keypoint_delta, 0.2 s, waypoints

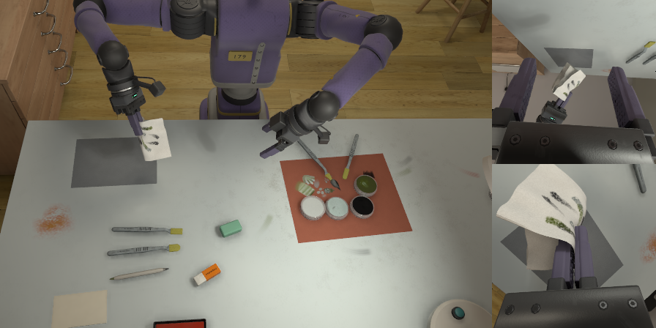R -178 824 627, 29 81 -50, -38 -38 -84, 2. L 125 817 610, -57 82 5, -9 0 -100, 68. Camera 958, 8 83 55, 100 -9 0

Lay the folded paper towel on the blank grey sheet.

R476507509495490478491495490 L500500500
